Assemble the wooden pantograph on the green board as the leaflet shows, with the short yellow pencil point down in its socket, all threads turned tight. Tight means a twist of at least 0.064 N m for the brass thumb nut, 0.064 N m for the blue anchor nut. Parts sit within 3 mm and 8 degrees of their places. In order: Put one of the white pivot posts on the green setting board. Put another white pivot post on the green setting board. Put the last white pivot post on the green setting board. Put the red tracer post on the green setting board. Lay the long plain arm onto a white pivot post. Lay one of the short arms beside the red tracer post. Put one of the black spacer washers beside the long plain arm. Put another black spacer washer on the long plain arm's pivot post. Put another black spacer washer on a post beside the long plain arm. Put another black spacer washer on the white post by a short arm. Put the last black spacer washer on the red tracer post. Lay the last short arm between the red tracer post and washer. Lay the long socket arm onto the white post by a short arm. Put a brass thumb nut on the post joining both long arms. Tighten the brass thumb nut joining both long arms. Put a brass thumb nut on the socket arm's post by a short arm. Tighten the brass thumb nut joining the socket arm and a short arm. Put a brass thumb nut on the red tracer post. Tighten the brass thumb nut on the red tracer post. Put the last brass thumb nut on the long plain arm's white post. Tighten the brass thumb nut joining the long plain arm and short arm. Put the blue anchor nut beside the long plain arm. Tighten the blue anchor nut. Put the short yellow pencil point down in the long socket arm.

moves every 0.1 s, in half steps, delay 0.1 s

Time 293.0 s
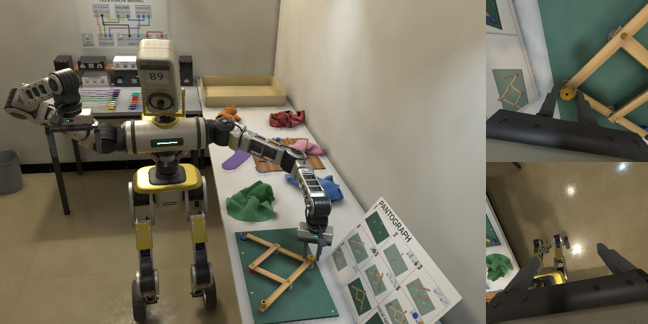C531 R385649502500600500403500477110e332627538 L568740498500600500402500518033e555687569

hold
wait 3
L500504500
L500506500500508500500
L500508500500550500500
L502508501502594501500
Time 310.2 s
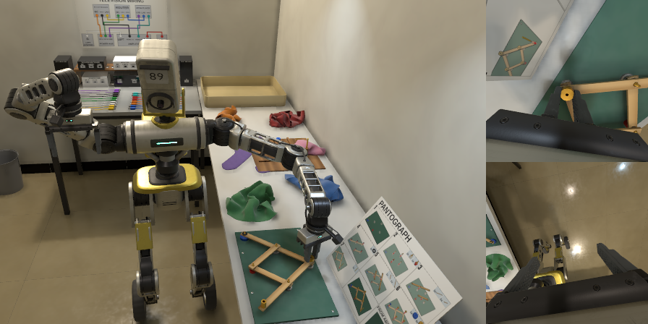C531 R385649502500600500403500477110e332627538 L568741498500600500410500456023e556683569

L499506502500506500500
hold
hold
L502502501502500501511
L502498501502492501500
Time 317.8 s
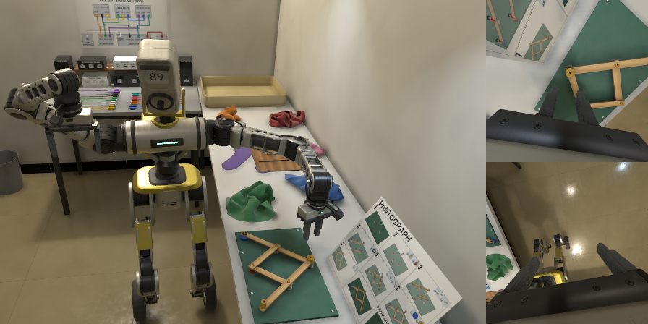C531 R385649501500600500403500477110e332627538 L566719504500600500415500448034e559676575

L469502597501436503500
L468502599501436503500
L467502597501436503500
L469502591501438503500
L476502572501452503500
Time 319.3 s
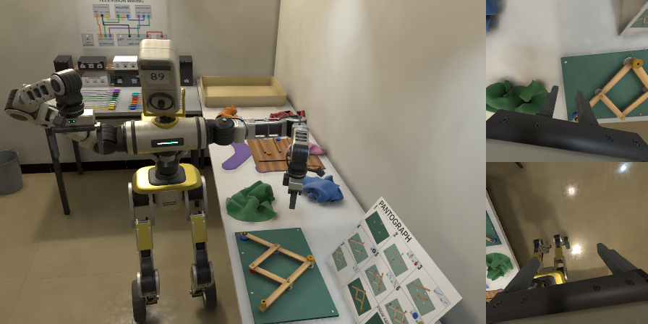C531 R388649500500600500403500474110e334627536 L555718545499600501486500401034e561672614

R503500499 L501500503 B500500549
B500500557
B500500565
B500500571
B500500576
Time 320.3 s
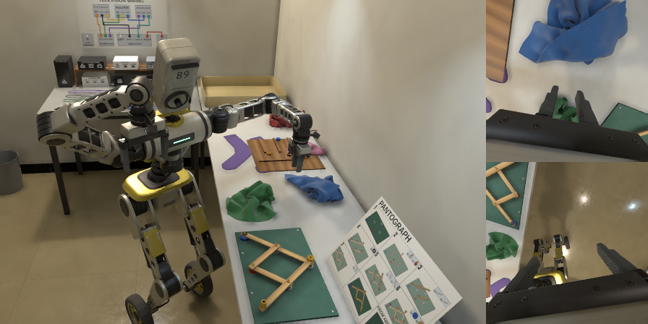C531 R440649491500600500428500431110e374627498 L566718611499600500535500406034e538672673

B500500567
B500500559
R498500499 L501500498 B500500550
B500500540
L501500498 B500500530
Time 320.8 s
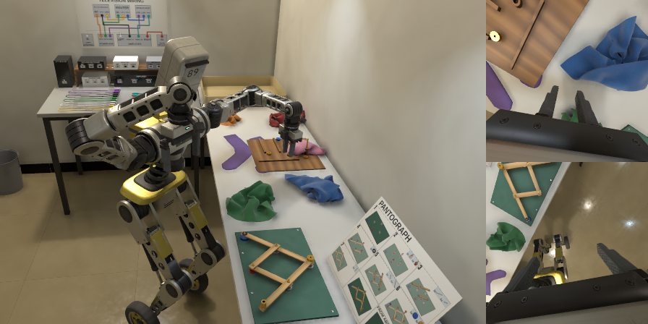C531 R463649496500600500445500417110e398627487 L559718640499600499555500416034e517672696

B500500518
R498502499 L501500498
hold
R498500499 L501500498
hold
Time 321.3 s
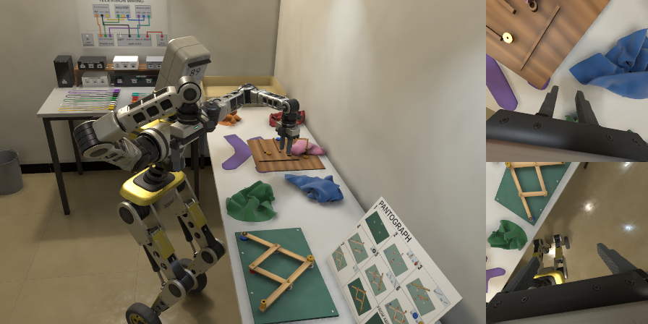C531 R468649497500600500448500414110e405627485 L557718646499600500558500419034e512672701

hold
hold
L518500513503486499500
L538500530505468498500
L559500546508450495500
L574500558511440494500
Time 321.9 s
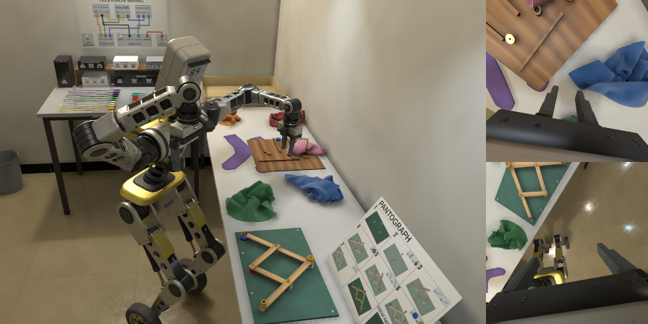C531 R467649497500600500448500414110e405627485 L561718649499600501567501426034e513673700

L580500565513434494500
L580500565513430494500
L578502564514430492500
L576508565514434492500
L561526564511446494500
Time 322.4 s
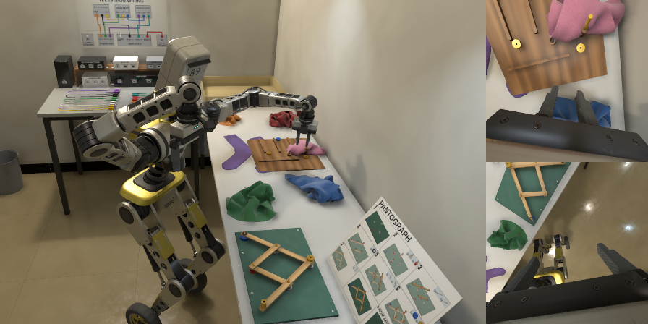C531 R467649497500600500448500414110e405627485 L581718665500599512597503477034e520675695

L545548560507462494500
L523570556503480497500
L507580550
L500568539
L499548525
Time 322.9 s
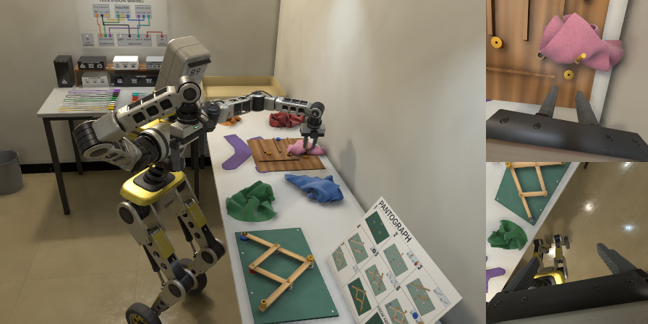C531 R468649497500600500448500414110e405627485 L591732681498598517600501507034e523678692

L499524513
hold
L500500500501500498500
hold
hold
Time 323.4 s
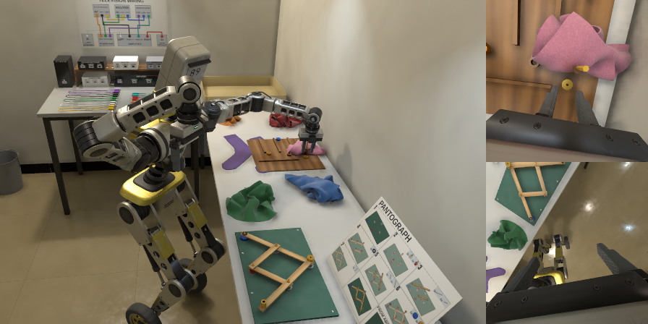C531 R467649497500600500448500414110e405627485 L591739684499598518600500507034e522678693

L500518504
L500536511500502500500
L498542510
L500538506
L499526502
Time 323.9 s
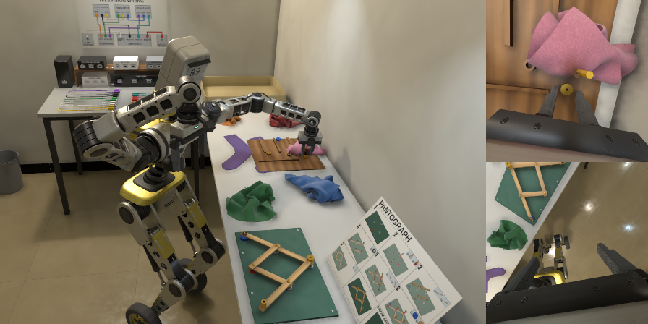C531 R468649497500600500448500414110e405627485 L591745686499598518600500506034e522679692

L500512500
L500504500
hold
hold
L500500500500500500467
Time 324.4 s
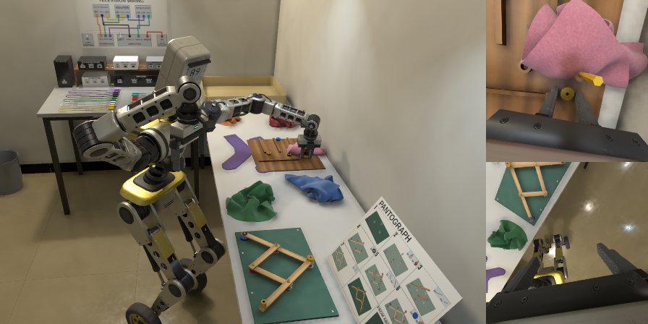C531 R467649497500600500448500414110e405627485 L591748686499598518600500506034e522680692

hold
hold
hold
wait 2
L501476498
L501452492
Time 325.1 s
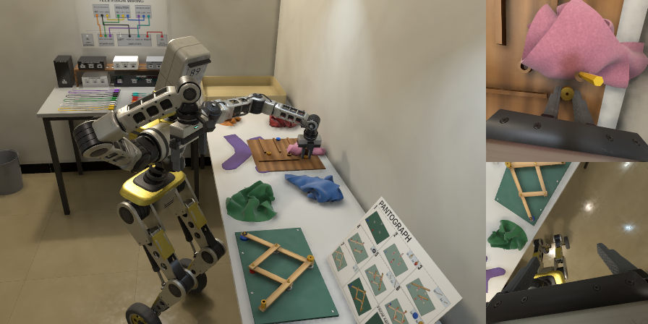C531 R468649497500600500448500414110e405627485 L591748686499598518600500506023e522680692

L502428477
L502414460
L502406449
L501406447499496502500e520484482
L489422455500482500500
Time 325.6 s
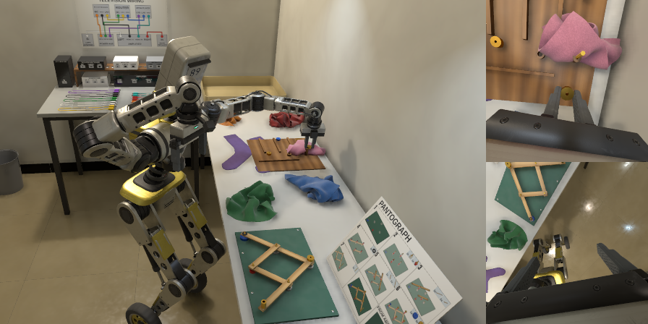C531 R467649497500600500448500414110e405627485 L591724676499598518600500507023e524676690

L476442463499466497500
L460470465495446496500
L450490462493432495500
L447500458494426493500
L448502457494424493500
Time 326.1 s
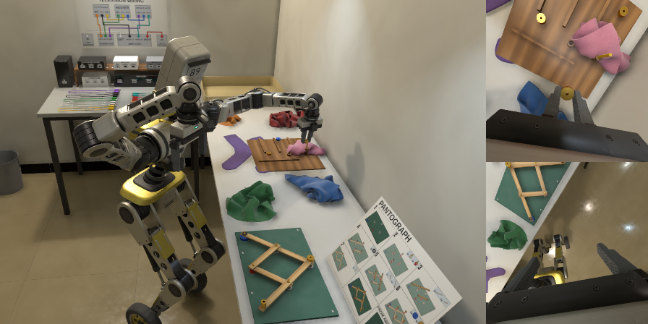C531 R467649497500600500448500414110e405627485 L582716666496599514587497548023e523675692

L448500457494424493500
L446500458494424493500
L446500458492424493500
L448502457491424495500
L450502457493424495500
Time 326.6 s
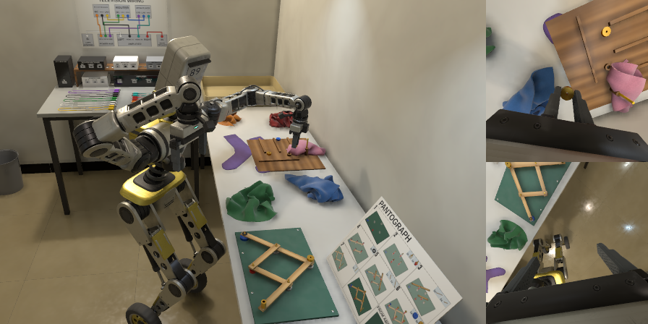C531 R467649497500600500448500414110e405627485 L567716653497600504529497596023e515673698

L451500460494428493500
L461498468495442496500
L473500477496460499500
L487502489498478499500
L495500496
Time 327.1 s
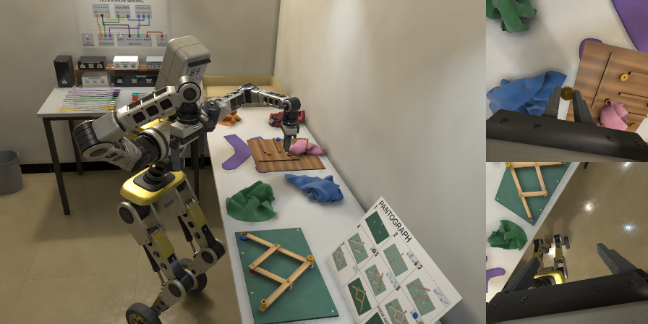C531 R468649497500600500448500414110e405627485 L558716646500600500484500599023e512672700

hold
hold
B500500499
B500500495
B500500486
B500500476
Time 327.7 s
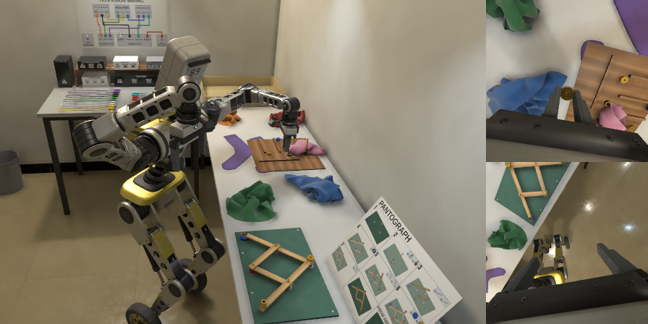C531 R467649497500600500448500415110e404627486 L558716645500600500484500599023e513672700

R498500499 L501500498 B500500466
B500500457
L501500498 B500500448
B500500440
R498500499 B500500433
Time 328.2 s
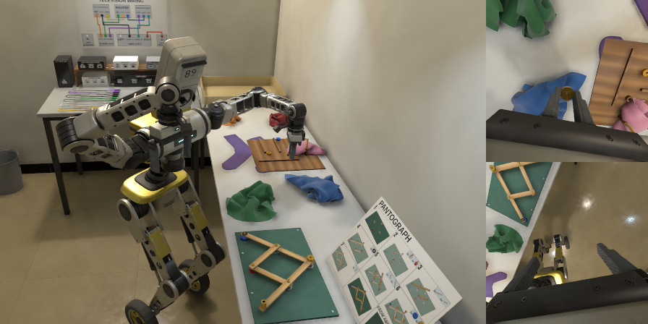C531 R453649493500600500437500422110e389627490 L564716627500600500498500600023e526672688

B500500428
B500500424
L501500498 B500500421
B500500418
B500500418
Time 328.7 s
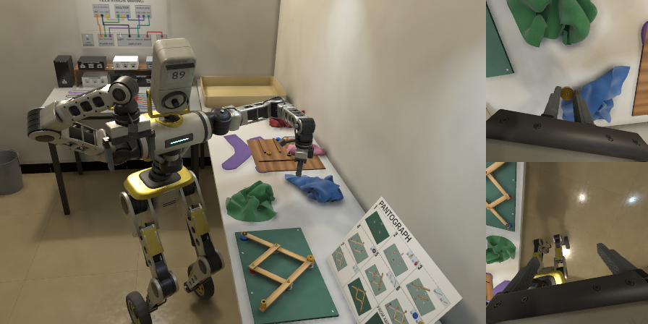C531 R421649492500600500417500445110e356627510 L567716586499600500528500596023e551672652

B500500419
B500500421
B500500424
B500500428
B500500434
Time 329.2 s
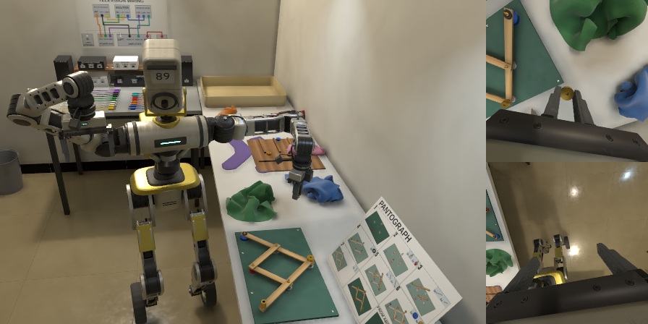C531 R393649498500600500405500469110e337627530 L559716551500600500552500585023e560672622

L499500502 B500500441
B500500449
B500500457
L502500501 B500500466
R503500499 B500500476
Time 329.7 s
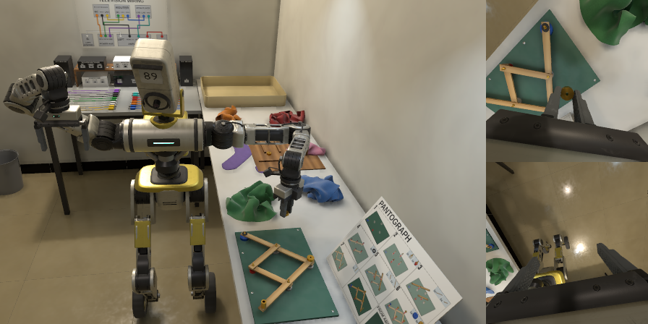C531 R372649509500600500400500491110e324627554 L545716524500600500570500572023e562672592

B500500486
L501500503
hold
hold
hold
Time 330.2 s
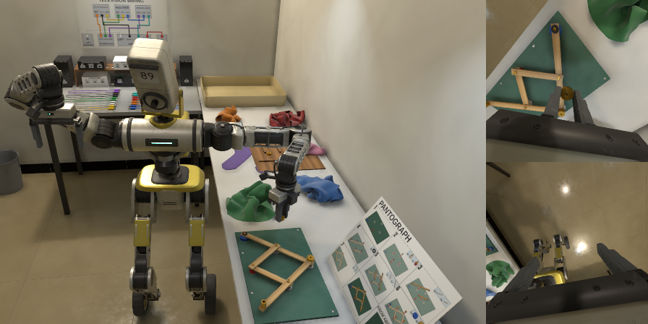C531 R369649511500600500400500494110e324627556 L543716520500600500572500569023e562672589

L501500485499486502500
L503500471500470504500
L503500454500454506500
L503500441500440506500
L504500435500434506500
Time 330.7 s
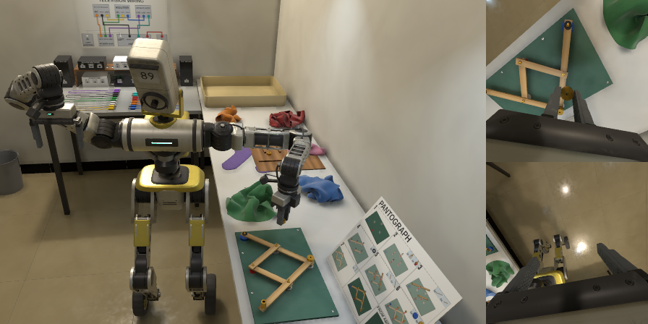C531 R369649511500600500400500494110e324627556 L543716513496600499552503585023e562674581

L506500434500434506500
L506500434500434506500
L504500433499432508500
L504500433499432508500
L506500434499434508500
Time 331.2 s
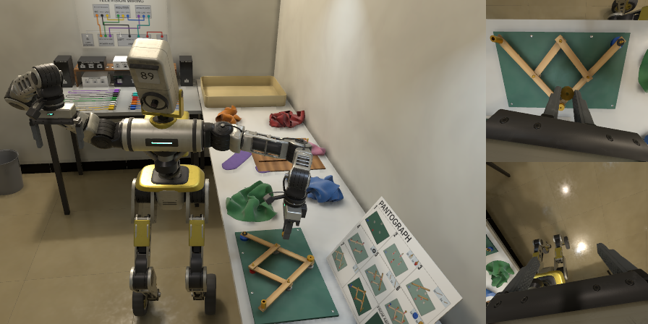C531 R369649511500600500400500494110e324627556 L545717497491600496499503600023e559678569

L507500432500434506500
L506500434500432506500
L505504438500432506500
L506512445498438506500
L506540457499456504500e487508478
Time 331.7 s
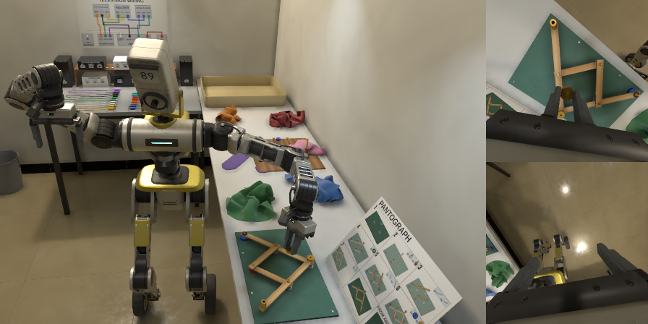C531 R369649511500600500400500494110e324627556 L546717478488599489436501576023e553680553

L502564473499478502500
L501564487499492502500
L501548496
L500524500
L500508500
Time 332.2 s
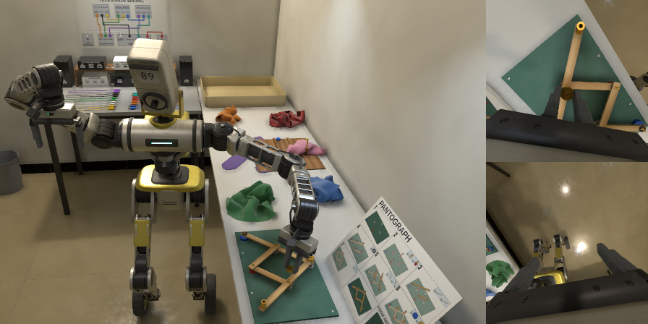C531 R369649511500600500400500494110e324627556 L547730473488598487424500565023e552683552

hold
hold
hold
L499504502
L499508502
L500510500
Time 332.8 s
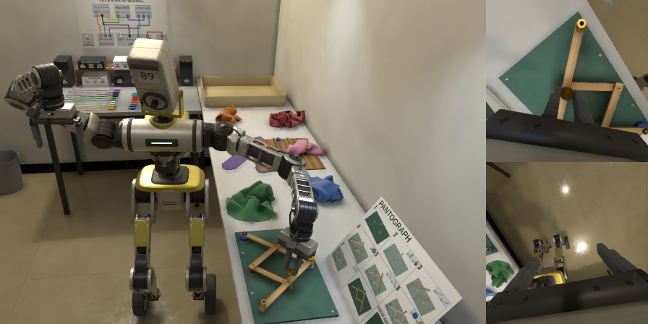C531 R369649511500600500400500494110e324627556 L547731473488598487424500566023e552684552

L500510500
L500510500
L502510501
L502510501
L501510503
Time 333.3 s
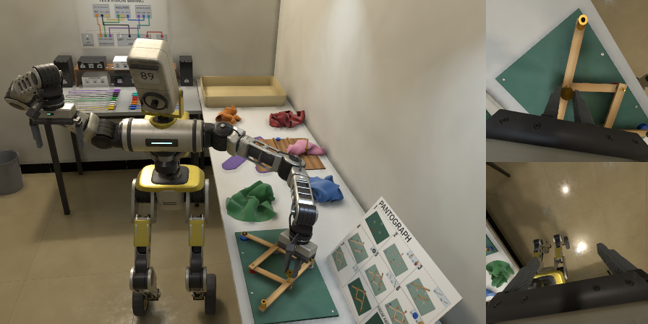C531 R369649511500600500400500494110e324627556 L547734473488598486424500566023e552685552

L501510503
L500510500
L500510500
L500510500
L500510500
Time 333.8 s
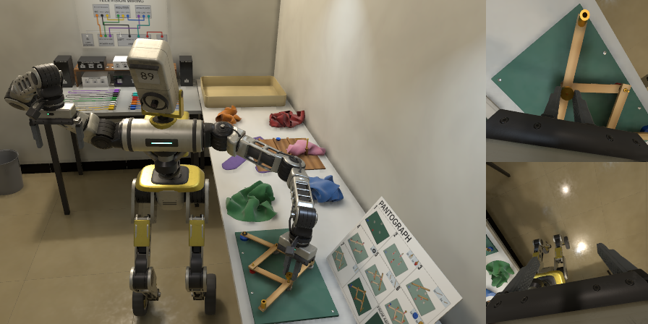C531 R369649511500600500400500494110e324627556 L547737473488598487424500566023e552686553

L500512500
L500512500
L500510500
hold
hold
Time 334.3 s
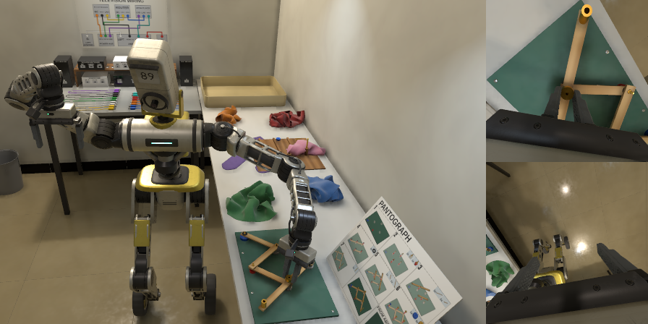C531 R369649511500600500400500494110e324627556 L547740473488598487424500566023e552687553

hold
L500500500500500500511
hold
hold
hold
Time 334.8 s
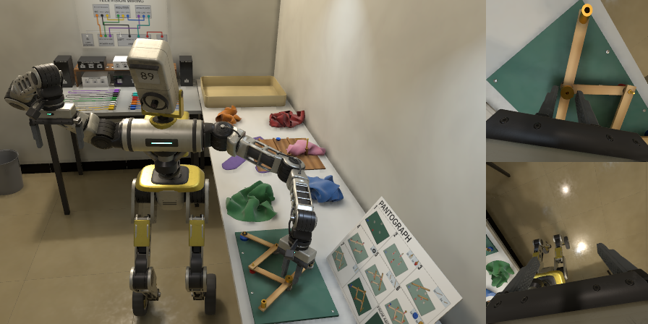C531 R369649511500600500400500494110e324627556 L547740473488598487424500566034e552687553

hold
L500500500506492496500
L500500500515480489500
L499500497518472486500
L499498497518472486500
L500498500512482490500
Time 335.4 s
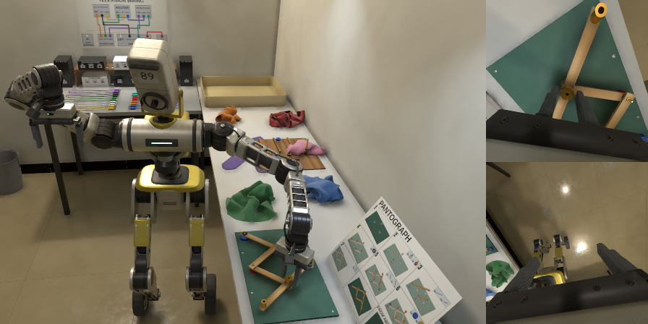C531 R369649511500600500400500494110e324627556 L547740473497600495416500553034e549686549

L500500500506492496500
hold
hold
L500500500500500500467
hold
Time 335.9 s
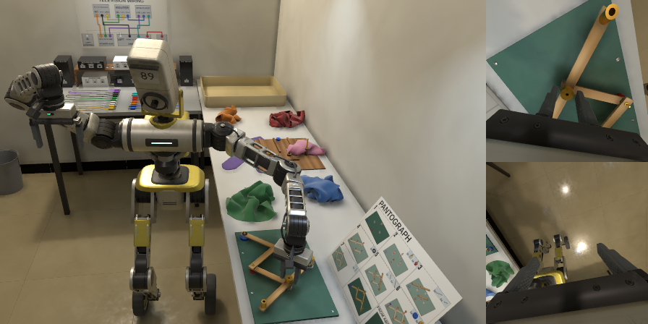C531 R369649511500600500400500494110e324627556 L547740473500600500412500548032e547686545

hold
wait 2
L499502502
L499506502500502500500
L500506500500534500500
L500506500500580500500
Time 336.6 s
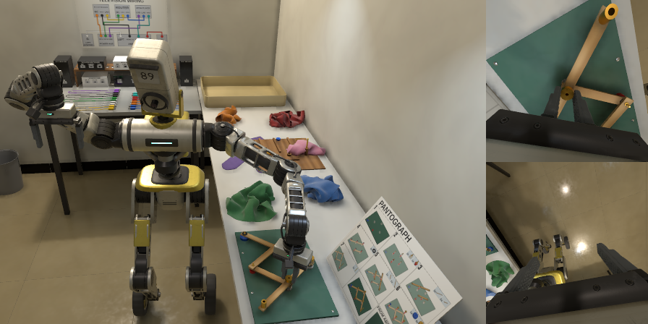C531 R369649511500600500400500494110e324627556 L547740473500600499413500549024e547686545

L500506500500608500500
L500506500501616498500
L500506500501618498500
L500506500502618501500
L502506501502618501500
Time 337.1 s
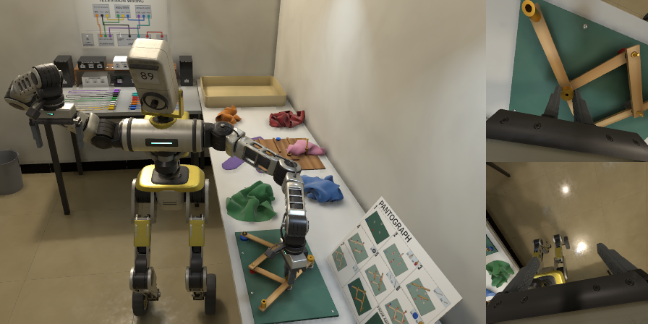C531 R369649511500600500400500494110e324627556 L547740473500600499495501600023e547685545

L502506501500618500500
L501506503500618500500
L500506500500618500500
L500506500501618498500
L500506500501616498500
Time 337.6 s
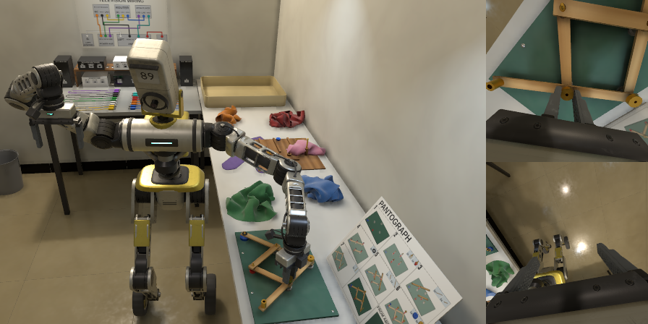C531 R369649511500600500400500494110e324627556 L547740473499600500585501552023e547685545

L502506501500616500500
L502506501500618500500
L502506501500618500500
L500506500500618500500
L500506500500618500500
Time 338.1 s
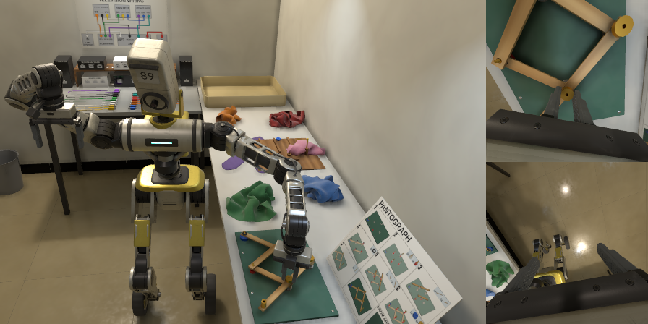C531 R369649511500600500400500494110e324627556 L547740473500600500592500460023e547684545

L500506500500618500500
L500506500500616500500
L500506500500616500500
L500506500500618500500
L500506500500618500500
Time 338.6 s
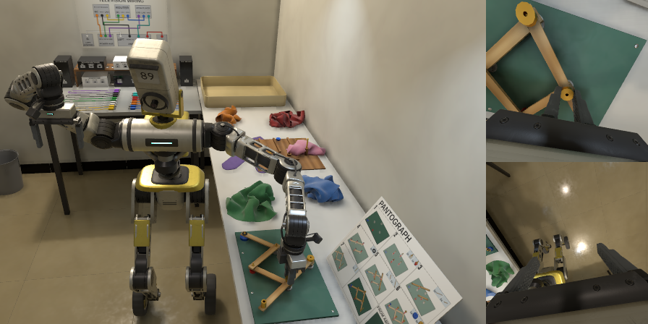C531 R369649511500600500400500494110e324627556 L547740473500600500510500401023e547684545

L500506500502618501500
L500506500503618499500e498492499
L500506500500618500500
L500506500500616500500
L500506500500584500500
